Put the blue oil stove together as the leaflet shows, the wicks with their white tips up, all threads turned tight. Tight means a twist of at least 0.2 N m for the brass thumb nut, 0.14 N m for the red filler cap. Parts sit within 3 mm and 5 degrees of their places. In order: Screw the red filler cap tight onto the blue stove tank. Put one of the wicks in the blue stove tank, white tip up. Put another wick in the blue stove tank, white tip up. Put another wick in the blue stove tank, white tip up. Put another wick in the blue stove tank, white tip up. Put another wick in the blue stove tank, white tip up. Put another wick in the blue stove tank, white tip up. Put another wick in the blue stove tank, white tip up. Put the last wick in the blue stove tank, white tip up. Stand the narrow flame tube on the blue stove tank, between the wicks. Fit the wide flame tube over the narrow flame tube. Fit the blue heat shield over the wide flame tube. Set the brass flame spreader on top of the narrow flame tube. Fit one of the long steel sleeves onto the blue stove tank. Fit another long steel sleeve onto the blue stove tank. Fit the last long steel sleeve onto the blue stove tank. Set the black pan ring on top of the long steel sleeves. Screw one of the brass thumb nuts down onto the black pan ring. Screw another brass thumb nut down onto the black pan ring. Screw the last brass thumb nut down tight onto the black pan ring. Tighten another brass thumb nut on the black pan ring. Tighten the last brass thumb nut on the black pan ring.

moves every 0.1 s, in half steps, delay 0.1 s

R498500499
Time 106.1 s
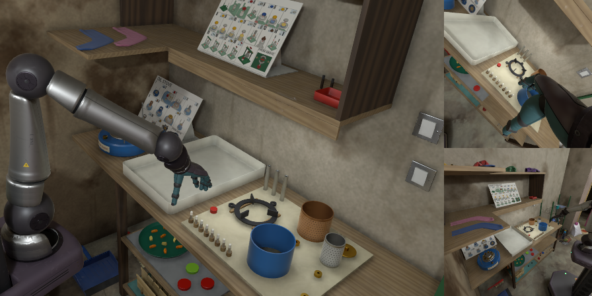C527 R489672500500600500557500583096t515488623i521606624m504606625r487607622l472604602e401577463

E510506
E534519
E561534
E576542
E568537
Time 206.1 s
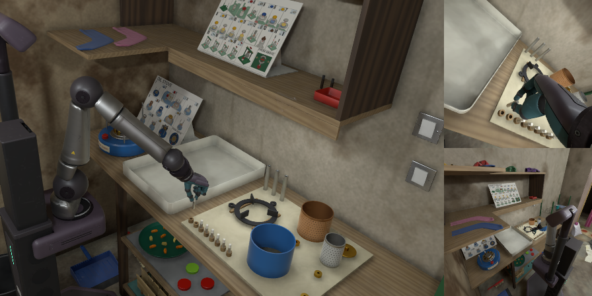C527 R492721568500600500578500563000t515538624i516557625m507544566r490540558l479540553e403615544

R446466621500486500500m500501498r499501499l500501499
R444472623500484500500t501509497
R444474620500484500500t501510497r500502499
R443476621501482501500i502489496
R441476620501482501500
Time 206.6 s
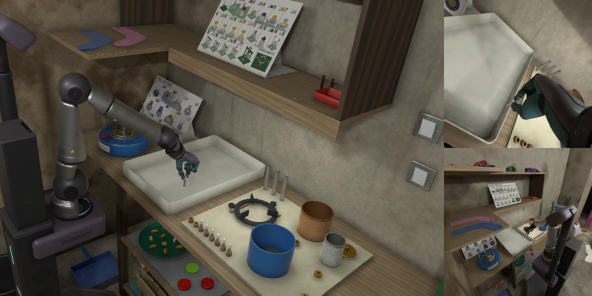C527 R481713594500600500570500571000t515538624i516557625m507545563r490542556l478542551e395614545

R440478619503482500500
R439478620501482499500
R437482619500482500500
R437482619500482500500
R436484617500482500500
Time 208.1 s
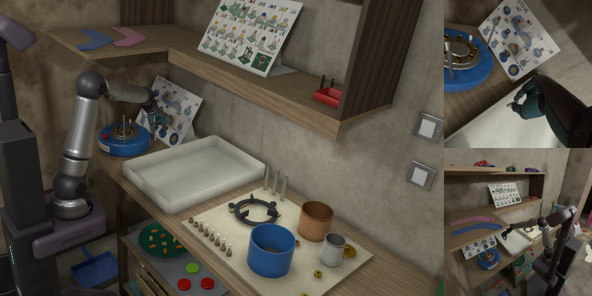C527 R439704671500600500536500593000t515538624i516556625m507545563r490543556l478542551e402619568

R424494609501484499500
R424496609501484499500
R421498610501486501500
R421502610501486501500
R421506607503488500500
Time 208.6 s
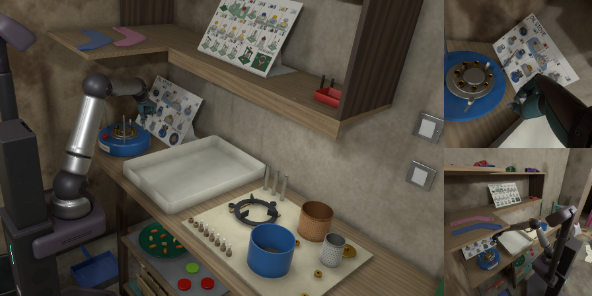C527 R423703695500600500524500597000t515538624i516556625m507545563r490543556l478542551e402626585

R428514594501488499500
R437522578501490499500
R457530553
R476536527
R492526509
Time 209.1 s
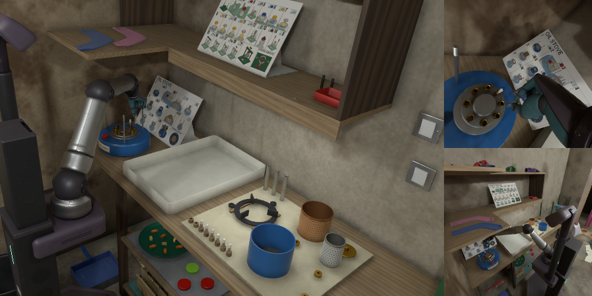C527 R408707715501600500516500599000t515538624i516556625m507545563r490543556l478542551e399637600

R497514500t502511496
hold
hold
hold
hold
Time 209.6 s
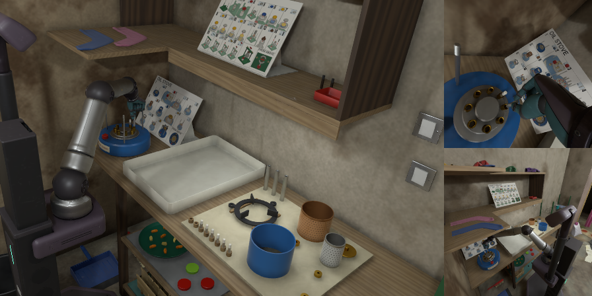C527 R407710716500600500516500599000t516538624i516557625m507545563r490543556l478542551e398639602

hold
R501496493
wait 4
R500500497
R499502499
R496506499
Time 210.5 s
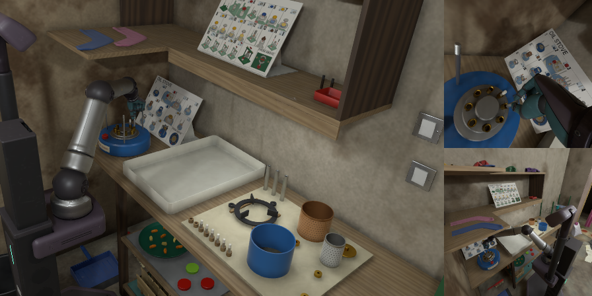C527 R407710716500600500516500599000t516538624i516557625m507545563r490543556l478542551e398638602

R496508499
R497510497
R500510497
R500512497
R500512497
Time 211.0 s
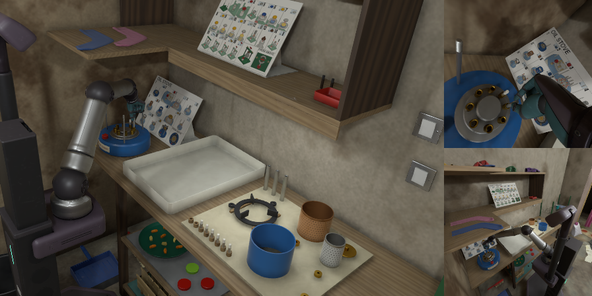C527 R407713716500600500516500599000t516538624i516557625m507545563r490543556l478542551e398639602

R500512497
R500510497
R501510496
R500510497
R501512499
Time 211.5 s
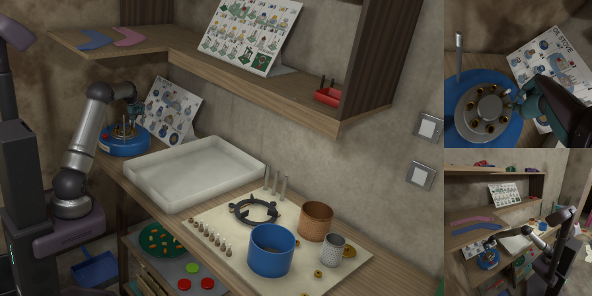C527 R407716716500600500516500599000t516538624i516557625m507545563r490543556l478542551e398639603

R501512499
R500510497
hold
hold
hold
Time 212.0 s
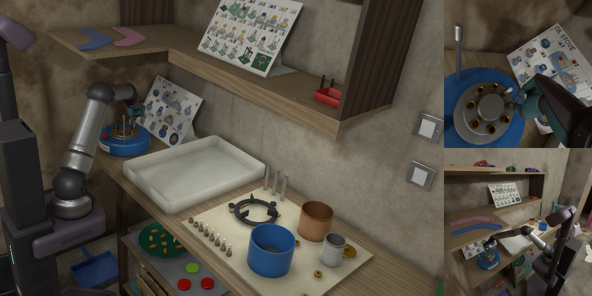C527 R407718716500600500516500599000t516538624i516557625m507545563r490543556l478542551e398640604

R500500497
hold
R500502497
hold
Rt502510497
R500498497
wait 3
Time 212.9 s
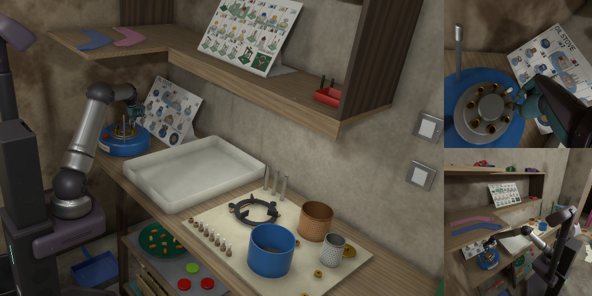C527 R407718716500600500516500599000t516538624i516556625m507545563r490543556l478542551e398640604

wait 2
Rt501506498i501494498
Rt500501500i500499500
R500498497t500498500i500502500
Rt500496500i499504500
Rt500493500i499507500m500500502r500499501l500499501
Rt500493500i499507500r500499502
Rt499495500m500499507r500498506l501498505
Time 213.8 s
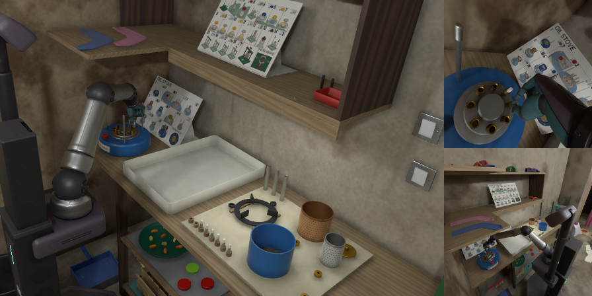C527 R407718716500600500516500599005t516533624i516561625m507545563r490543556l478541551e398640604

Rm500499504r500499504l501499504
R500490497m500498505l501498504
R501474496m499499504r500498503l501499503
R509460487500502500500r500498503l500499502
R527456465500506500500m500500502r500499503l500500502
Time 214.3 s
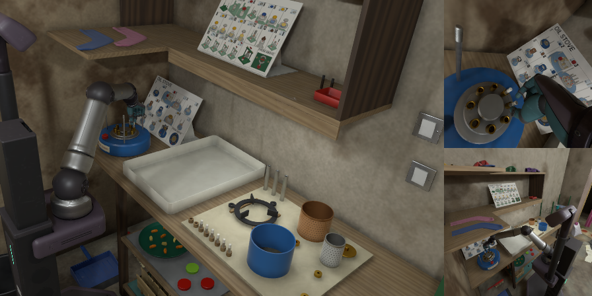C527 R407717716500600500516500599011t515528624i515566625m507542571r491540562l479538557e398640603

R546462439500510500500m500501502
R564472412500514500500i500499500
R575482395500518500500r500501501l500501501
R580490386500520500500m500501501
R581494382500522500500
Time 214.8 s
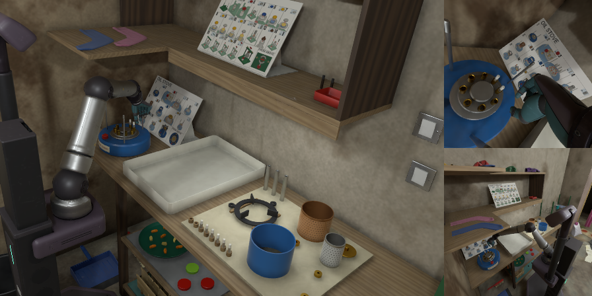C527 R417710703501600500524500597011t515528624i515566626m506543573r491539565l479539559e400631592

R581498382500522500500m500500501
R580500381499524501500
R578502379499526501500
R578504379500526500500
R577504378500528500500
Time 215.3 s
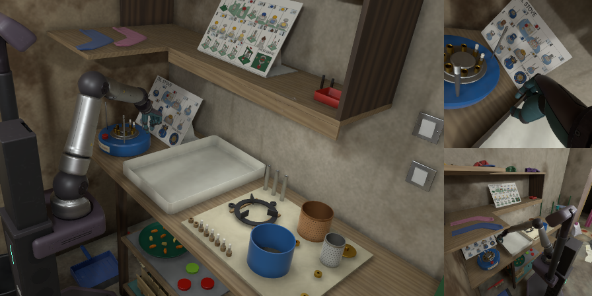C527 R434710679500600500540500592011t515528624i515565626m506543574r491540566l479539560e400621575

R574506378500528500500
R574506378500528500500
R573508377499528499500
R573508377499530499500
R570510377499530501500
